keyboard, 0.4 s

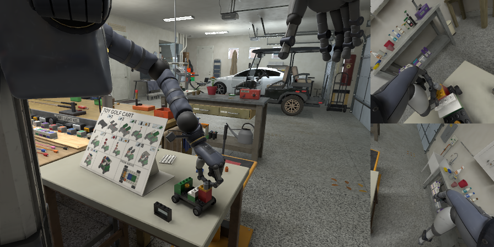R 217 -27 400, 0 100 0, 92 0 40, 96, tips 15 -12 123, 21 106 124, 4 106 125, -13 107 122, -28 104 102. L 83 370 630, 3 100 -2, -75 3 66, 4, tips 18 -33 106, 20 -58 109, 7 -45 63, -10 -43 56, -22 -42 51. Base. Camera 458, 0 25 97, 100 -1 0

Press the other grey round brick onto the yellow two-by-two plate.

L> r1 w1 x4
